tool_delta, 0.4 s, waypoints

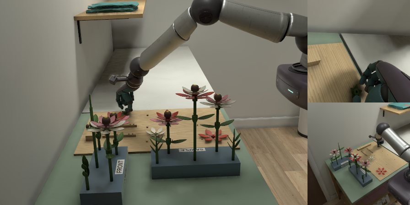R -140 510 1346, 0 100 0, -56 0 83, 14, tips 17 27 107, 17 67 108, 6 43 74, -10 40 66, -21 39 60. Base. Camera 532, -1 33 94, 100 4 0

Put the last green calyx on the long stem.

R500500509500500499501t500500500i499500500m500500500r500500499l500500500 B499500500
